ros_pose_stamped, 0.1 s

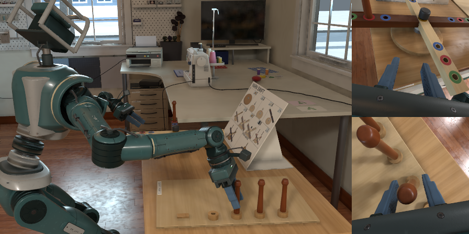R 338 -652 64, 23 -34 -91, -82 -57 1, 42. L 467 123 86, 47 -71 -52, -83 -56 1, 40. Base. Camera -391 -1362 625, 56 78 -29, 81 -59 -1
right_pose: {position: {x: 0.3381, y: -0.6519, z: 0.0636}, orientation: {x: 0.868, y: -0.452, z: 0.181, w: 0.100}}
right_gripper: {position: 0.0422}
left_pose: {position: {x: 0.4673, y: 0.1230, z: 0.0861}, orientation: {x: 0.770, y: -0.407, z: 0.432, w: 0.234}}
left_gripper: {position: 0.0398}
base: {forward: 0.0000, left: 0.0000, turn_left: 0.000}

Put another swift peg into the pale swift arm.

right_pose: {position: {x: 0.3381, y: -0.6521, z: 0.0636}, orientation: {x: 0.868, y: -0.451, z: 0.181, w: 0.100}}
right_gripper: {position: 0.0022}
left_pose: {position: {x: 0.4675, y: 0.1231, z: 0.0863}, orientation: {x: 0.770, y: -0.407, z: 0.432, w: 0.234}}
